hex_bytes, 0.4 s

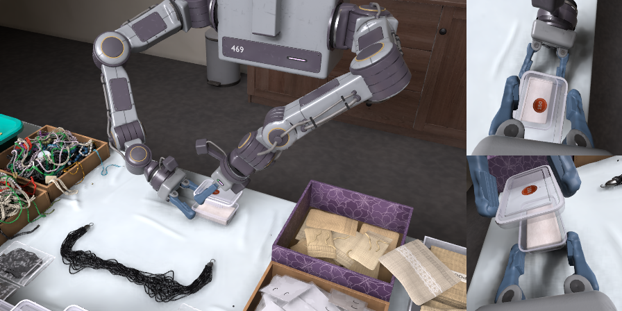R -91 697 822, 80 44 -41, -45 0 -89, 59. L -60 639 806, -57 77 30, 46 0 89, 68. Base. Camera 714, -1 56 83, 100 1 0

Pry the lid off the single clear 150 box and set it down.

80080080080080080000082B6818598008008002E3800800800
